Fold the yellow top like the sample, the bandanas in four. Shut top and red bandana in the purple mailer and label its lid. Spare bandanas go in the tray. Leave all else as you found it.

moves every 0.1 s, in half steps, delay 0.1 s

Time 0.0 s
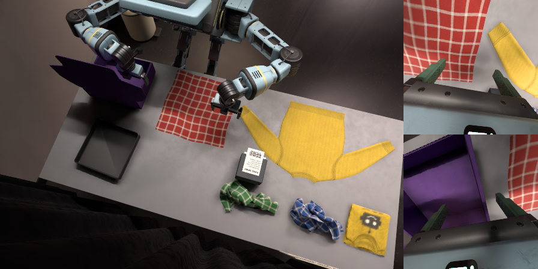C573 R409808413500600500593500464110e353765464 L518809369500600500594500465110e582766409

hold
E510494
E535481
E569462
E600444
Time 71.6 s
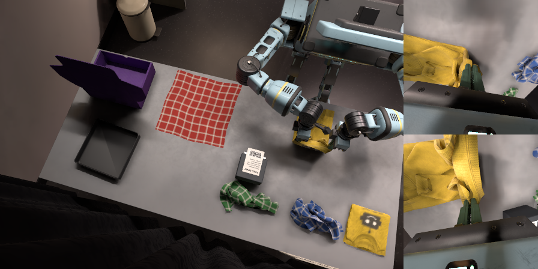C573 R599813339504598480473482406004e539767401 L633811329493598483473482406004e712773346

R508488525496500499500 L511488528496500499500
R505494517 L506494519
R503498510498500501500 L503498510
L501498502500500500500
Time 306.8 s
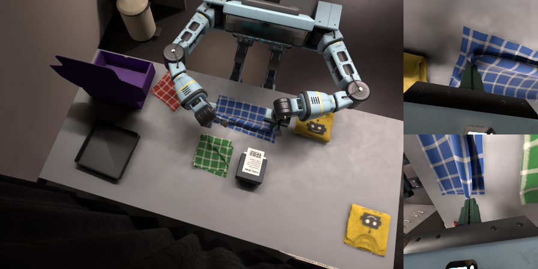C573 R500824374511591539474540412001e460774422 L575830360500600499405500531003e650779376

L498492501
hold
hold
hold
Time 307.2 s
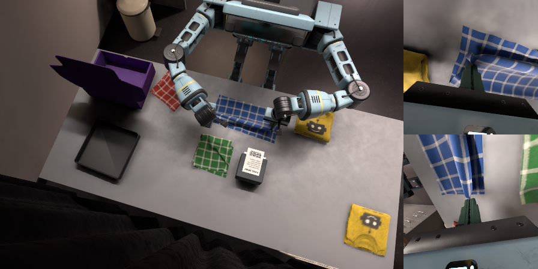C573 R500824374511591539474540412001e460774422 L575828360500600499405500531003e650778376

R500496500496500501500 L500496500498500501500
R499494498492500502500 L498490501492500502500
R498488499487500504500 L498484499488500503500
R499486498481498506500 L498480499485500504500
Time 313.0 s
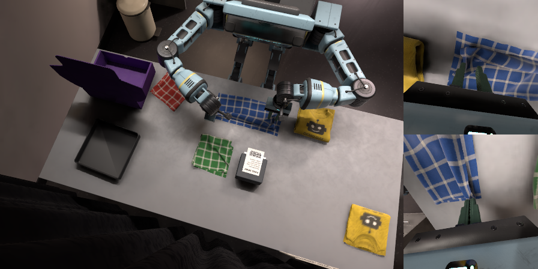C573 R503831379507597524473524407001e453776427 L576829369494598482405500531025e655778377

L512488499510492512500
L516486497510492512506
L518486497509494508500
L516486497508494506503
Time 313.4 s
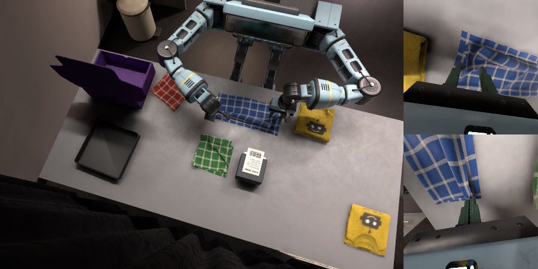C573 R503831379507597524473524407001e453776427 L579826369487598487404490524041e661778380

L513490496506496507500
L510494497504498505500
L506496498
L502498499
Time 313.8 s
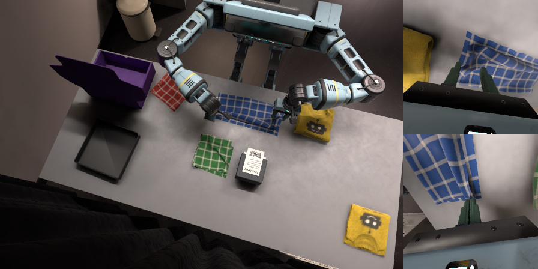C573 R503831379507597524473524407001e453776427 L581824368483598491403485521044e666778382

hold
hold
L501500498503502503500
L503502495506504507497
L505502490508508512500
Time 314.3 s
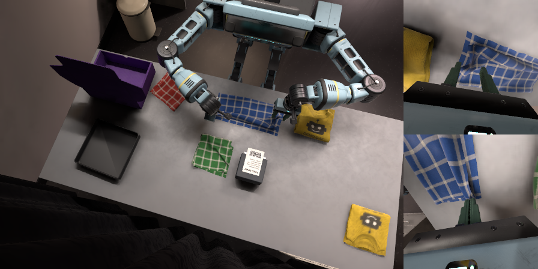C573 R503831379507597524473524407001e453776427 L581824368482598492404484522044e667778382

L507502488511512518500
L509504487512514521500
L508504485515514523496
L510504483515516523500
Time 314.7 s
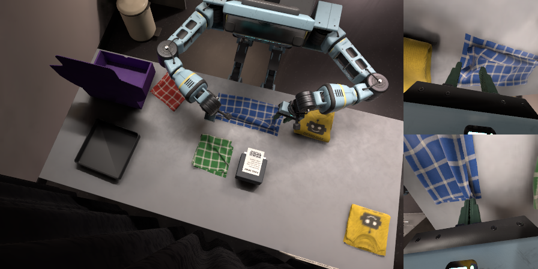C573 R503831379507597524473524407001e453776427 L583825365470596501408471528041e672782386

L510504483515516523500
L510504483514516525500
L508504485514516525496e514512511
L508504485515514523500
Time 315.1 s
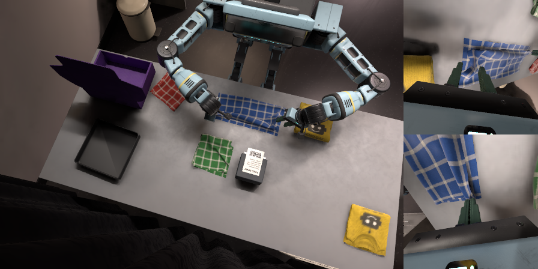C573 R503831379507597524473524407001e453776427 L585826362455588516419453534037e676786389

L508504483515514523500
L508504485512514521500
L507504488512514519500
L505502490508510514500
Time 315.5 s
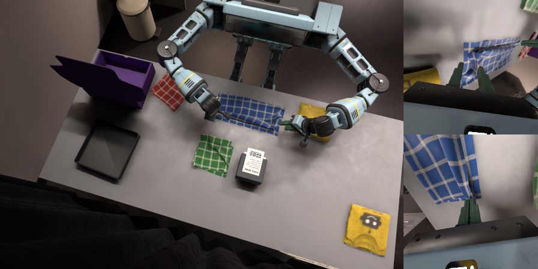C573 R503831379507597524473524407001e453776427 L587827358444577530432436536033e677789390

L504502493507506508497
L501502498504504505500
L500502500
hold
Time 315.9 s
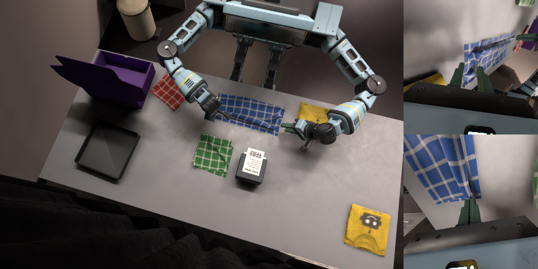C573 R503831379507597524473524407001e453776427 L588827357440571537439429537030e676792389

hold
hold
hold
L500498500501496498500
L499498498505492494500
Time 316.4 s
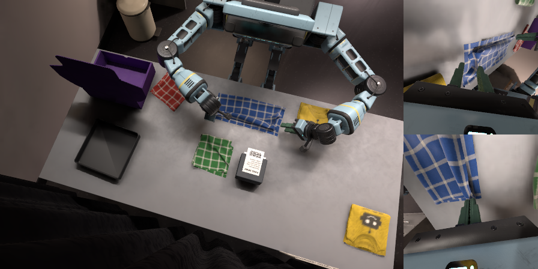C573 R503831379507597524473524407001e453776427 L587827357440571537439429536030e676792389

L498496499507488490500
L498496499509486487500
L496494499512482484500
L495492497513478482500
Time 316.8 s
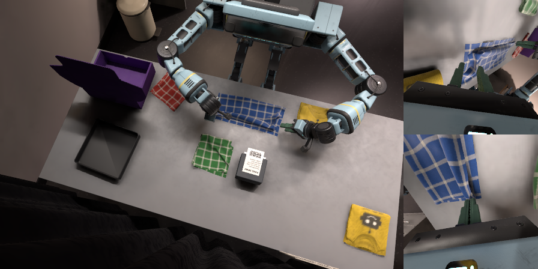C573 R503831379507597524473524407001e453776427 L587826357442573536431433526030e676791389

L495492497515476479500
L495492497515476479500
L495494497515476479500e489480491
L495494497515476479500
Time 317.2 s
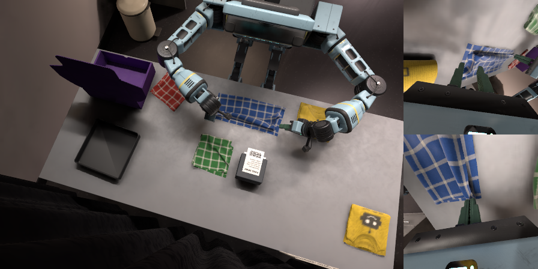C573 R503831379507597524473524407001e453776427 L586825356447578534419442505030e673788387

L495494497515474479500
L493494498515474479500
L493494498515476479500
L493494498515476479500
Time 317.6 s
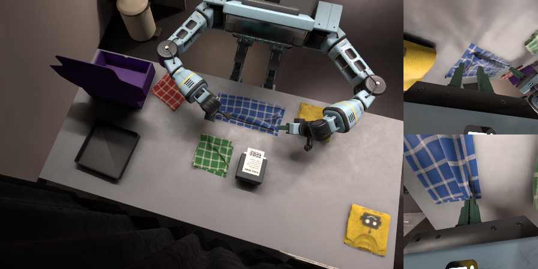C573 R503831379507597524473524407001e453776427 L585823355453582533412456483030e671785385

L496496499515476479500
L496496499513476482500
L494496500515476481500
L493496498515476479500
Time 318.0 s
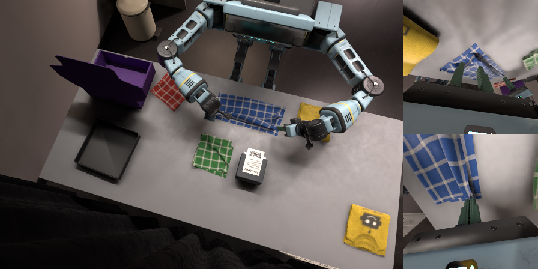C573 R503831379507597524473524407001e453776427 L584822355459585534411472463030e667782383

L491498498515476479500e475482486
L494500500515476479500e481482491
L494498500515476479500
L493498498515476479500
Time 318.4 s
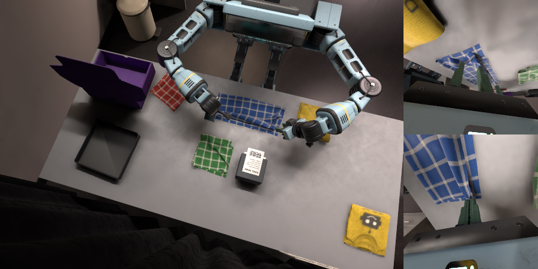C573 R503830379507597524473524407001e453776427 L582822355466586537417491445030e663779380

L493500498515476479500
L491500498513474482500
L492500500513474482500
L492500500513474482500
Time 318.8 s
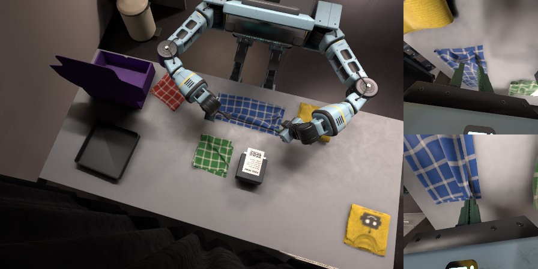C573 R503831379507597524473524407001e453775427 L580822355471587541429509430030e658778378

L492502500515476481500
L492502500515476481497
L491500498513474482500e482488495
L491500498513474482500
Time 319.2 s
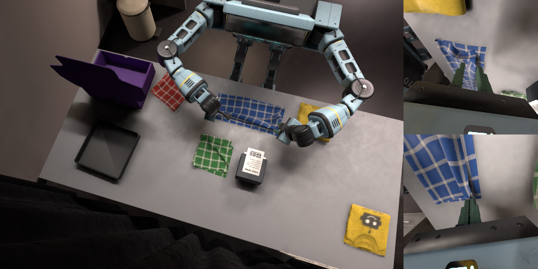C573 R503831379507597524473524407001e453775427 L579822355475586545446527420027e653777377

L492502500515474481500
L492504500515474481500
L491504498513474482500
L490502501513476482500
